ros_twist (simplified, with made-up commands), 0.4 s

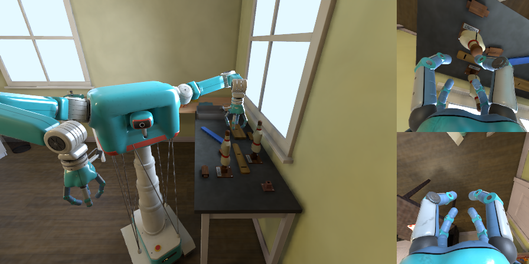R 422 -305 318, 1 -1 -100, 100 -1 1, 34, tips 0 -24 123, 24 0 123, 0 23 123, -24 0 123. L 338 419 341, 1 0 -100, -85 -53 -1, 59, tips 0 37 123, 36 0 123, 0 -36 123, -36 0 123. Base. Camera 947 -266 754, -72 52 -45, 58 81 1

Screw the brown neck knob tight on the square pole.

right_twist: {linear: {x: 0.001, y: 0.000, z: 0.000}, angular: {x: 0.00, y: 0.00, z: 0.00}}
right_gripper: {position: 0.034}
right_thumb: {thumb_x: 0.000, thumb_y: 0.000, thumb_z: 0.000}
right_index: {index_x: 0.000, index_y: 0.000, index_z: 0.000}
right_middle: {middle_x: 0.000, middle_y: 0.000, middle_z: 0.000}
right_ring: {ring_x: 0.000, ring_y: 0.000, ring_z: 0.000}
left_twist: {linear: {x: 0.165, y: 0.073, z: 0.028}, angular: {x: 0.00, y: 0.00, z: 0.02}}
left_gripper: {position: 0.060}
left_thumb: {thumb_x: 0.000, thumb_y: 0.000, thumb_z: 0.000}
left_index: {index_x: 0.000, index_y: 0.000, index_z: 0.000}
left_middle: {middle_x: 0.000, middle_y: 0.000, middle_z: 0.000}
left_ring: {ring_x: 0.000, ring_y: 0.000, ring_z: 0.000}
cmd_vel: {linear: {x: 0.000, y: 0.000}, angular: {z: 0.000}}
